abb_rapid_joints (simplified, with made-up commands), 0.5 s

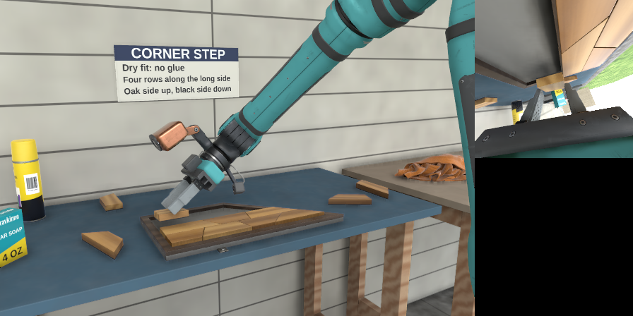R joints -32 7 119 61 62 -110, 489 476 59, -32 72 -62, -94 -33 10, 42. Camera -312 429 325, 97 -12 -20, -12 -99 -1
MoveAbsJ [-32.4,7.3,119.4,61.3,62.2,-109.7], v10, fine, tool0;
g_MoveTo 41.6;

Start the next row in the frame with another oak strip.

MoveAbsJ [-32.3,7.7,119.6,61.7,62.4,-110.0], v10, fine, tool0;
g_MoveTo 29.9;
